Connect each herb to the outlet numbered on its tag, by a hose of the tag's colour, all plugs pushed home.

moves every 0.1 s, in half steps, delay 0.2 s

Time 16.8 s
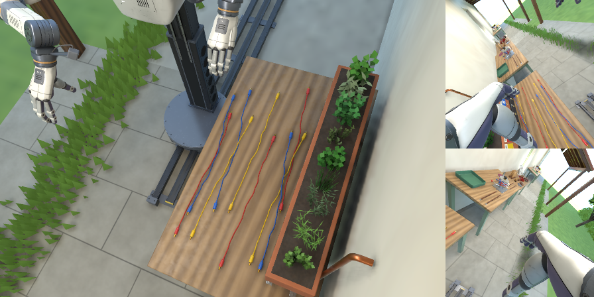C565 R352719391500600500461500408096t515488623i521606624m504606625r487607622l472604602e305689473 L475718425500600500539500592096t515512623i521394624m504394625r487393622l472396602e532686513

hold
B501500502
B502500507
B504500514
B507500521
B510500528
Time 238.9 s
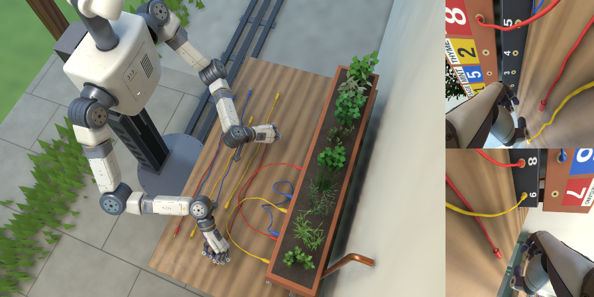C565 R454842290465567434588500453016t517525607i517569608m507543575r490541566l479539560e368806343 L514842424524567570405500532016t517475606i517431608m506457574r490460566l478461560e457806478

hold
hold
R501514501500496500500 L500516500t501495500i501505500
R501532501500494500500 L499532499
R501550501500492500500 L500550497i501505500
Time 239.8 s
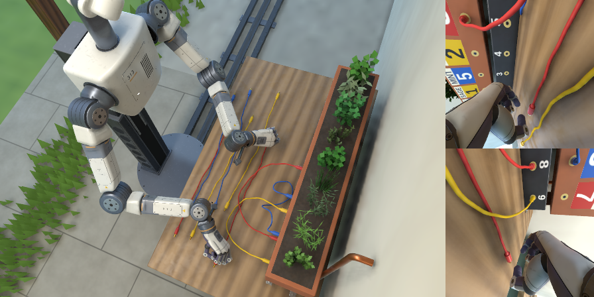C565 R455851290468567432591500458016t517525607i517569608m507543575r490541566l479539560e367807344 L514851423524567571405500532008t518470606i518437608m506457574r490460566l478461560e455807476

R499510501i501495500 L500510500t500496500m500500501r500500501
R500502500i500495500 Li500505500r500500501
Rt500501500i500495501 Lt500497500i501505500
Rt500502500i501495500 Lt501499499i501503498m500500499r500500499
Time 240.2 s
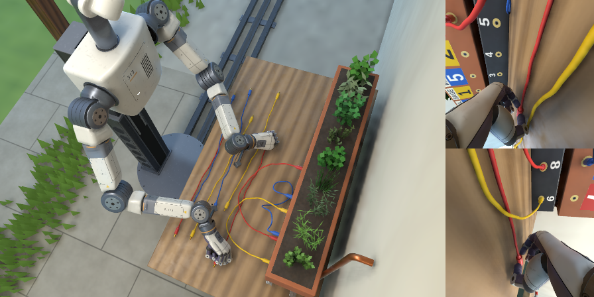C565 R455857290469567432591500459009t518530607i518563608m507543575r490541566l479539560e367808346 L514857423525567570406500533004t517467606i518441608m506457575r490460566l478461560e453807475

R500500500t500503500i501495500 Lt501494496i502507495m500500497r500500497l500500498
Rt500504500i501494500 Lt501490494i502510493l501500497
Rt500501499i500498499 Lm500500497r500500497
Rt501505497i501495496m500500497r500500498l500500498 Lt501489495i502512494m500500497r500500497l501499497
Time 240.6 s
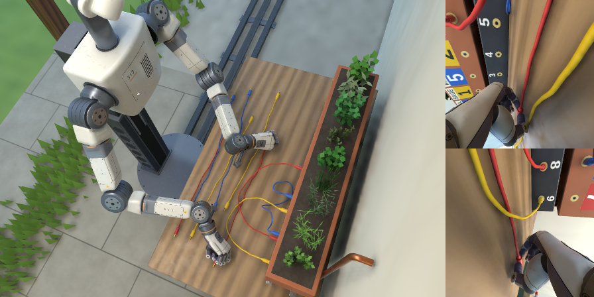C565 R455857290469567432591500459004t518532607i519558608m507543575r490541566l479539560e367808346 L514857423525567570406500533003t518467606i519442608m506457573r490460565l478461559e453807475

Rt501510494i502491493r500500497l501500497 Lm500500497r500500497
Rt501511494i502490494m500500497 Lm500500497r500500497l500500498
Rt501512494i502488493m500500497r500500497l501501497 Lm500500497r500500497l500500498
Rm500500497r500500497
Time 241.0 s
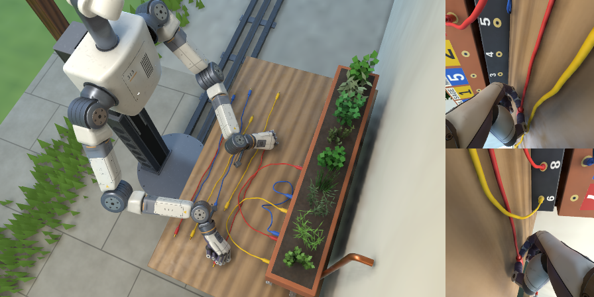C565 R455857290469567432591500459003t518533606i519557608m507543572r490541564l479539558e367808346 L514856423525567570406500533002t518466606i522443608m506457570r490460561l479460555e453807475

Rm500500497l500500498 L499508499t502489494m500500497r500499497l500499498
Rm500500497r500500497l500500498
R501504501500498500500 Lt503489494i498511493m500500497l500499498
Rm500500497r500501497l500501498 Lm500499498r499499499
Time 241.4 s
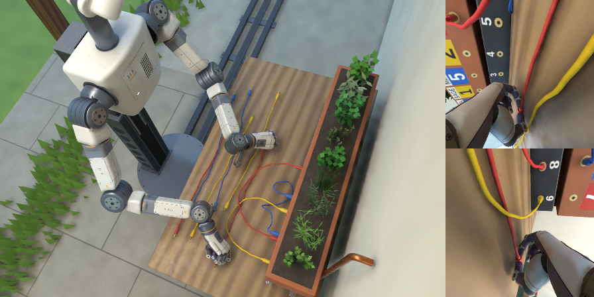C565 R455856290469567432591500459002t517534606i522557608m507543569r490540561l479540555e367808346 L514856423525567570406501533001t517466606i523443608m506457566r490460558l479459553e453807475

hold
Rm500500497r500501498l500501498
Lt502491496r500499499
Lt501497499i498504498r501500500
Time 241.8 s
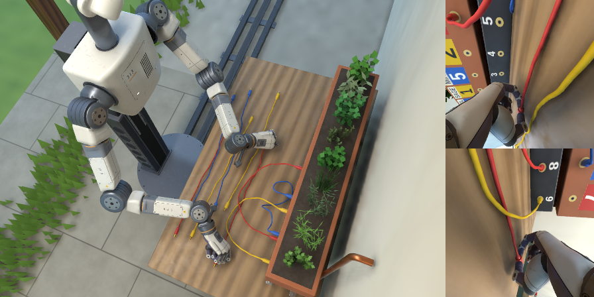C565 R455856290470567432591499459001t517534606i522557608m507543565r490541558l479540552e367808345 L515856423525567570405501533002t518466606i525444608m506456563r490459557l478458551e454807475

Rt503510495m500501499r499501499l500501499 Lt500501500i500499500
Lt500504501i501497500r500501500
Lt500505501i502495500
Lt500504500
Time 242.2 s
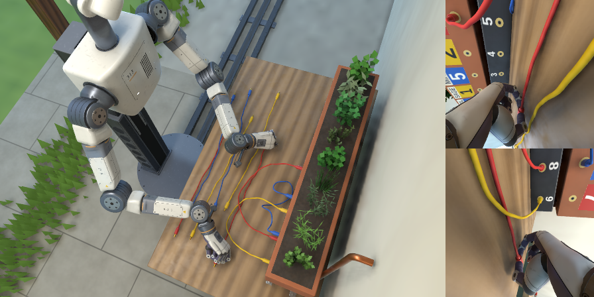C565 R455856290470567432591499459002t517534606i522557608m507544563r490542557l478541551e367808345 L514856423525567570406501533002t518467607i524443608m506456563r491459556l478458551e453807475

Lt500502499i500493501m500501503r500501502l500501502
Lt500499499i499492502m500501505l500501504
Li498491502
Li499493503r500500502
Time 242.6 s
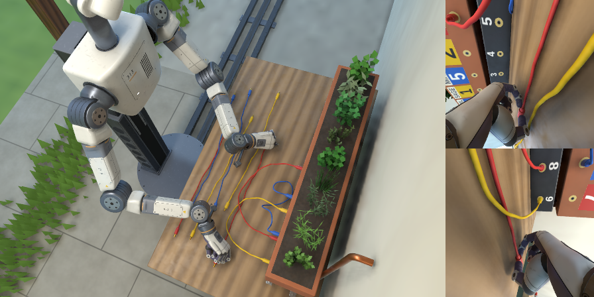C565 R455856290470567432591499460002t518534606i522557608m507544563r490542556l478542551e367808345 L514856423525567570406501533008t518472607i524442606m506456564r490459557l478459552e453807475

Li499494503
hold
L503506503t499495500i497500501m500500506r500500507l501501505
L503508505i496504500
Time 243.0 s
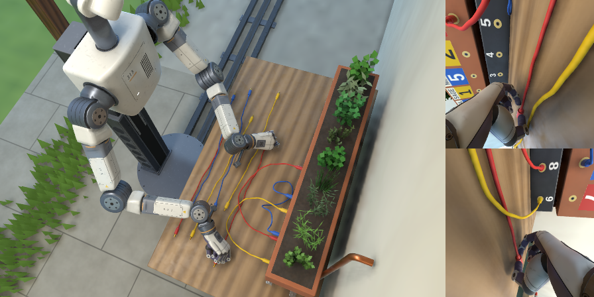C565 R455856290470567432591499460002t518534606i522557608m507544563r490542556l478542551e367808345 L514856423525567570406500533010t518470606i521434608m506457568r490460560l478459555e453807475

L503508505t500496500i497505500
Rt503511494i499487492m500501500r500501499 Li499505500
Li501505500
Li501505500
